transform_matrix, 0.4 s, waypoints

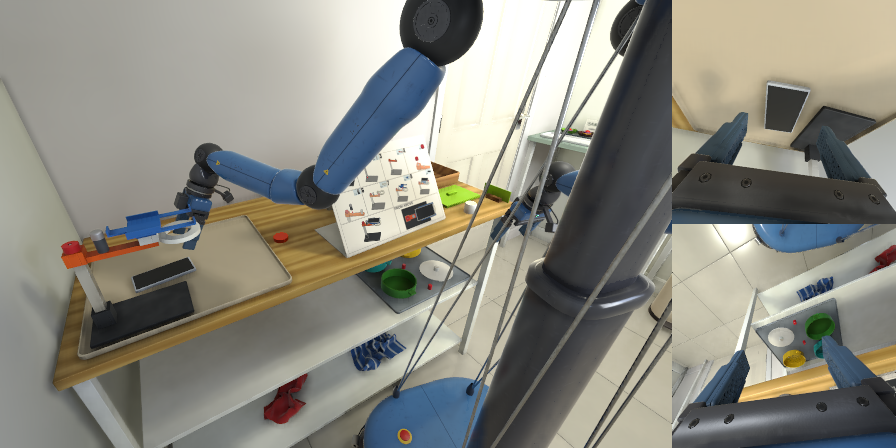R 226 -208 42, 35 0 -94, 0 100 0, 94. L 407 704 97, -19 46 -87, -93 -36 1, 89. Base. Camera -391 513 538, 83 -24 -50, -29 -96 -1
right matrix: -0.935 -0.004 0.354 0.226 -0.003 1.000 0.003 -0.208 -0.354 0.001 -0.935 0.042; gripper: 0.094
left matrix: 0.304 -0.935 -0.185 0.407 -0.813 -0.356 0.460 0.704 -0.496 0.011 -0.868 0.097; gripper: 0.089
base: 0.000 0.000 0.000

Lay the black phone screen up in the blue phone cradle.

left matrix: 0.314 -0.934 -0.171 0.401 -0.818 -0.358 0.451 0.714 -0.482 -0.002 -0.876 0.025
